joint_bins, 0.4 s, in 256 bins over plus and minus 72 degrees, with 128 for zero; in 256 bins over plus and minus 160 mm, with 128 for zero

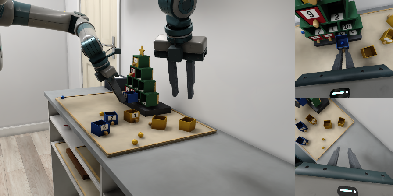R joints -28 138 -8 113 -32 20 -39, 562 -439 207, 31 22 -93, 58 -82 0, 34. L joints 84 17 -106 117 -133 85 107, 580 7 73, 50 0 -86, -1 -100 -1, 11. Torso joints 698. Base. Camera 85 -1043 395, 49 83 -26, 86 -50 3

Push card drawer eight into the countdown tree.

128 128 128 128 128 128 128 68 130 128 128 118 131 121 120 1 129 128 128 128
